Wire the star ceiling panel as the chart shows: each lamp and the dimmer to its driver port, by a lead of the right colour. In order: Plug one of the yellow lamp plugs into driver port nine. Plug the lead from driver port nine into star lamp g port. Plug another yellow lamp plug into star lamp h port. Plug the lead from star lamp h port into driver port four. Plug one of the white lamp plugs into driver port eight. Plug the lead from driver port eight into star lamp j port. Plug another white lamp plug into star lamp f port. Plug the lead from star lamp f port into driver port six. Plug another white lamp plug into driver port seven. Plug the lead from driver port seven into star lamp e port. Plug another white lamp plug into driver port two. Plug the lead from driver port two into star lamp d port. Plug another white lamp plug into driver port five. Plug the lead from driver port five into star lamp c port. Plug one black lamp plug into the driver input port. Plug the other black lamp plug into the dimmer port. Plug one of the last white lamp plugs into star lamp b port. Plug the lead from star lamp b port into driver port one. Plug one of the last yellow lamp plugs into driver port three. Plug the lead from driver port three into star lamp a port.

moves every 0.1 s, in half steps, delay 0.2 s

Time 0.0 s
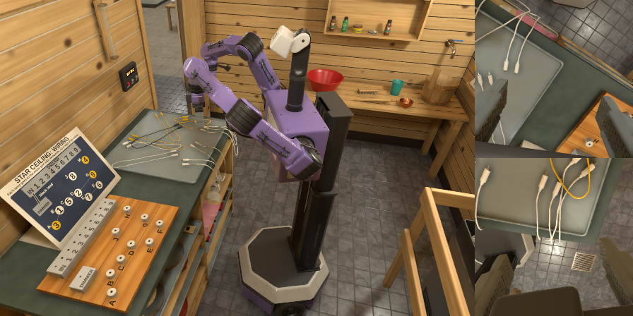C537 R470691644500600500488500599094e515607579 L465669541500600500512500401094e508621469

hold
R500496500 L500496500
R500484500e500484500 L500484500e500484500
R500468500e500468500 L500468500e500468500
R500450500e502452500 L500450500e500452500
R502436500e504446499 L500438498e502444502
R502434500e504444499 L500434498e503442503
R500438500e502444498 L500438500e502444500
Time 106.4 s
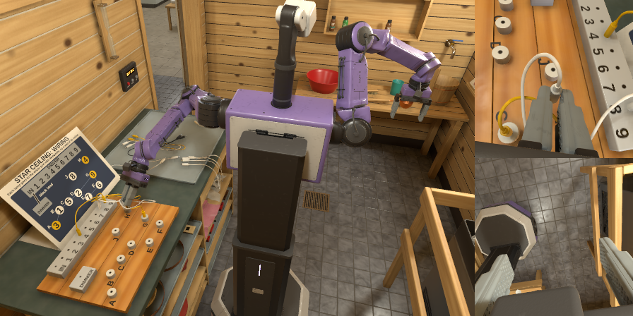C537 R671662535500600500597500476094e595578516 L396720470466569437413501548011e456661576

hold
hold
L500500500
L494506489
L484514470
L475522456
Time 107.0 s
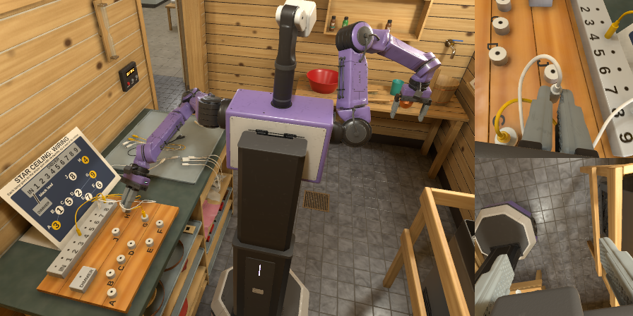C537 R671662535500600500597500476094e595578516 L396722469464568436413500549011e456665575

L472526449
L472526451
L477524456
L481522465498500502500
L487520475
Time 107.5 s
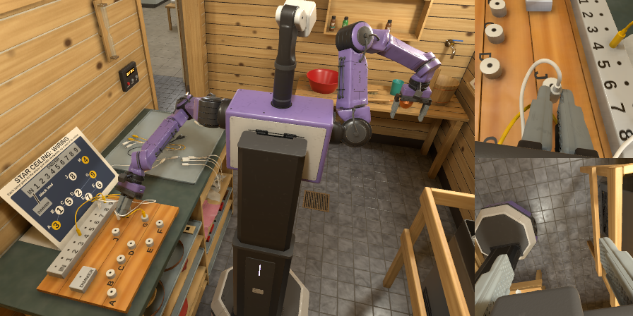C537 R671662535500600500597500476094e595578516 L391726461464568436413500549011e448672568

L491518484
L496516491
L498516498
L500516500
L500516500
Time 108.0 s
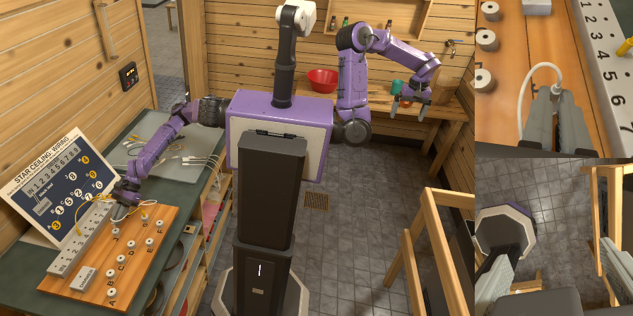C537 R671662535500600500597500476094e595578516 L389730456464567435413500549011e445675565

L500516500
L500516500
L498514500502500498500
hold
hold
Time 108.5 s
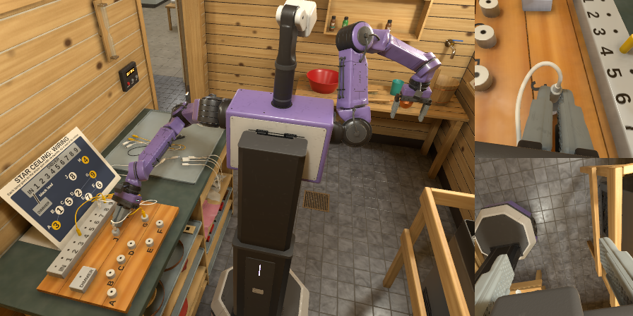C537 R671662535500600500597500476094e595578516 L389733456464567435413500549011e446676565

hold
L498514500
L498518500
L498524500505500497500
L498530500
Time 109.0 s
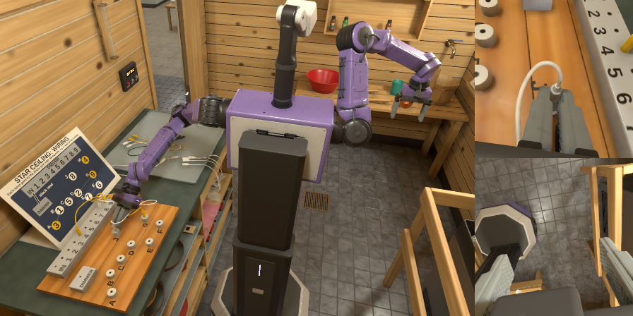C537 R671662535500600500597500476094e595578516 L389733456464567435413500549011e445676564

L500530502
hold
hold
hold
hold
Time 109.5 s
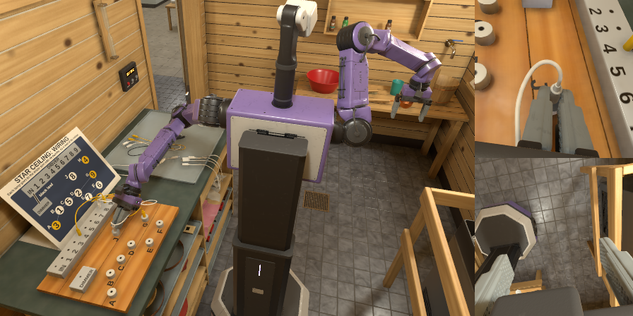C537 R672662535500600500597500476094e595578516 L389735456463567435413500549011e445677564

L500512502505500497500
L500504502
L500500502502500498500
L500496502
hold
hold
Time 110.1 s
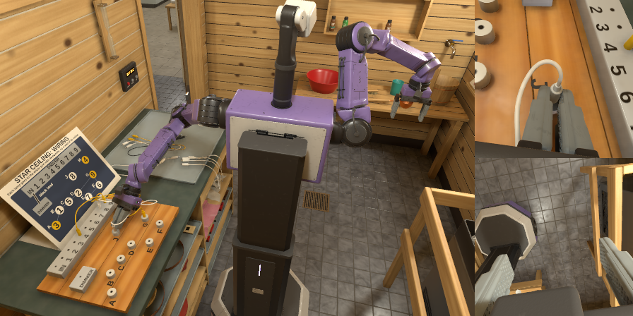C537 R671662535500600500597500476094e595578516 L389735456464567436413500549011e445677564

hold
L500498502
L500500502498500502510
L500502502498500502506
L503500505
L509488514
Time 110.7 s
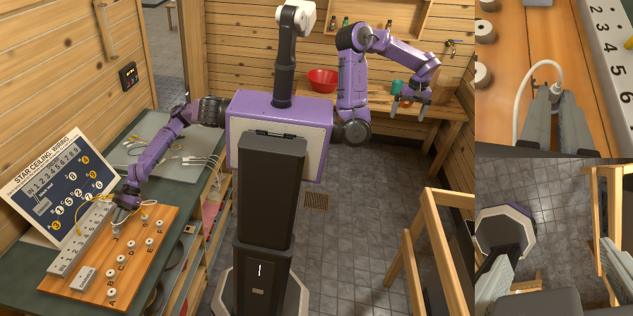C537 R671662535500600500597500476094e595578516 L389734456464567435413500549020e445677564

L516472528
L527452547
L534438559500500500506
L536436561
L531442554
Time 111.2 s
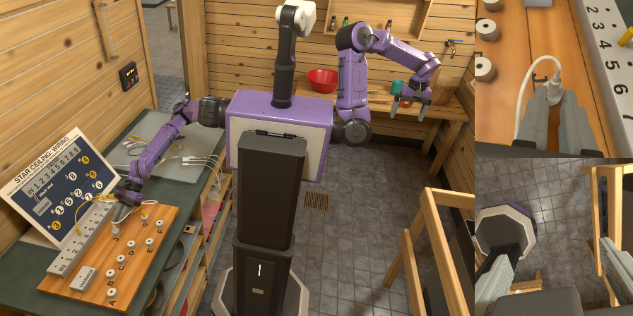C537 R671662535500600500597500476094e595578516 L392730461464567435413500549017e450671570

L521462535
hold
hold
hold
hold
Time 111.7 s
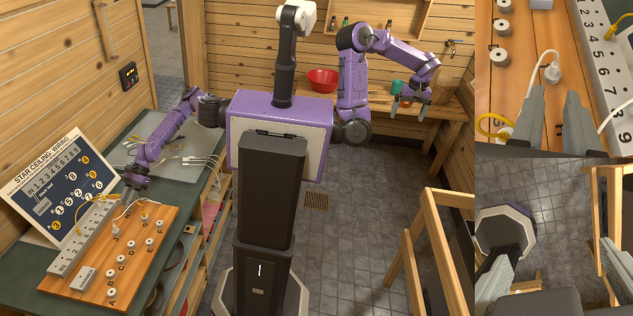C537 R671662535500600500597500476094e595578516 L397721470464567435413500549023e456663576

L502500500
hold
hold
hold
hold
L500482500
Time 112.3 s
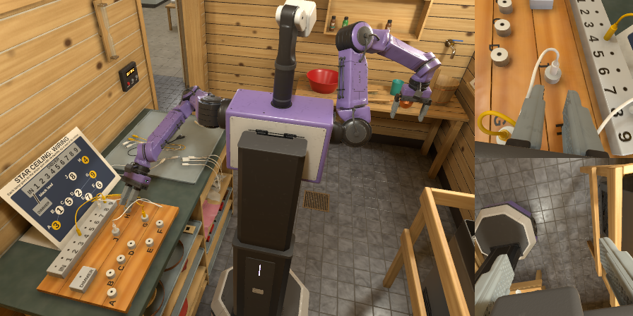C537 R671662535500600500597500476094e595578516 L397721470464567435413500549023e456663576

L500460500
L500426500
L500402500
L500404498
L502422498
L500452498
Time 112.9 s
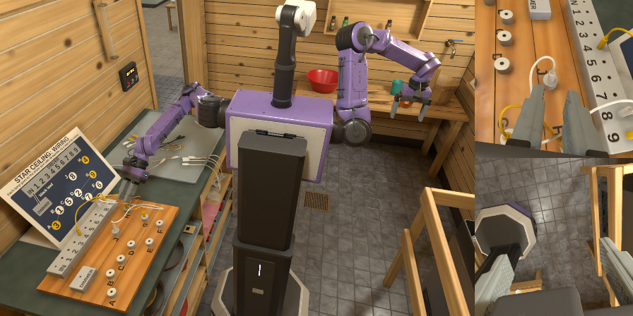C537 R671662535500600500597500476094e595578516 L397711470464567435413500549023e456657578

L500476500500500500500
hold
hold
hold
B502500500
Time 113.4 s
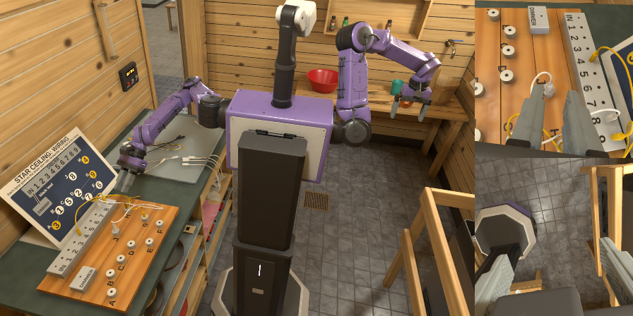C537 R671662535500600500597500476094e595578516 L397701470464567435413500549023e456652579

B510500500
B521500499
B531500499
B541500499
B550500499
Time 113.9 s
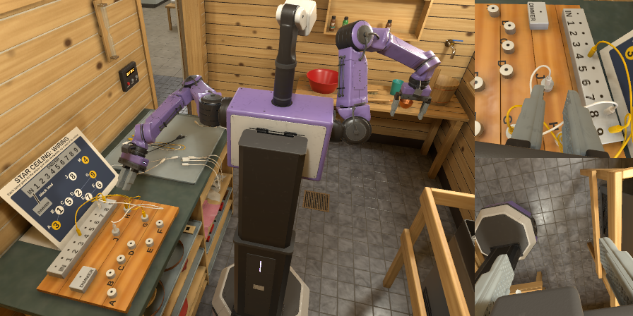C537 R673661541500600501597500476094e597578523 L398701477464567436413500549023e458652586

B557500498
B562500498
B566500498
B568500498
B568500498
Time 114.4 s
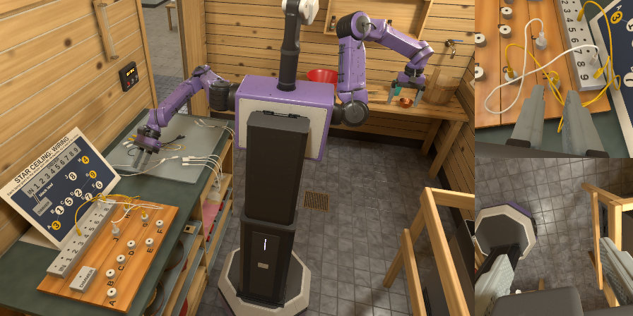C537 R680662568500600500597500475094e603578546 L405701505464567436413500549023e464652610

B565500498
B562500498
B556500498
B549500498
B541500499
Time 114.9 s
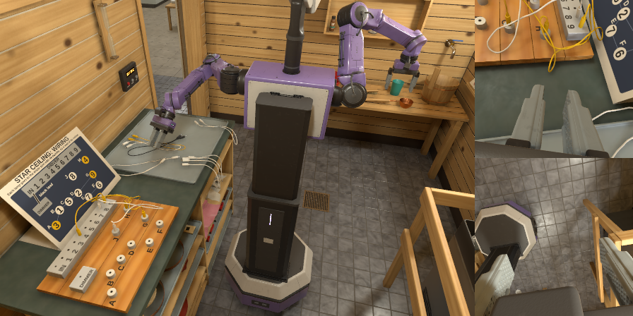C537 R689662602500600500597500475094e612578580 L414700540463567436413500550023e474652644

B531500499
B520500499
B509500500
hold
hold
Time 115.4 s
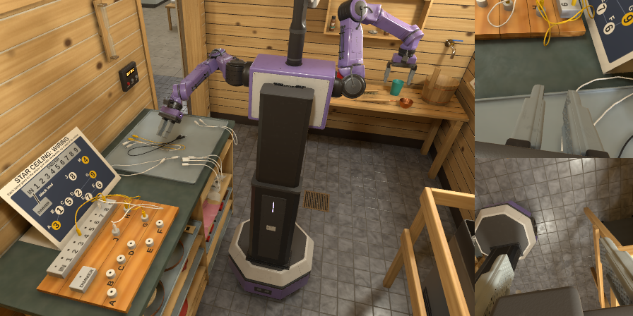C537 R694662618500600500597500474094e617578599 L419700558463567436414500550023e480652665

hold
hold
hold
hold
hold
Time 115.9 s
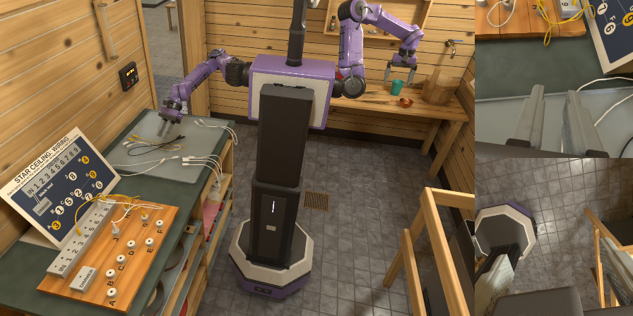C537 R694662617500600500597500474094e617578599 L418701557463567436414500550023e479652664

hold
hold
hold
L489500522507500508500
L475500548517500516500
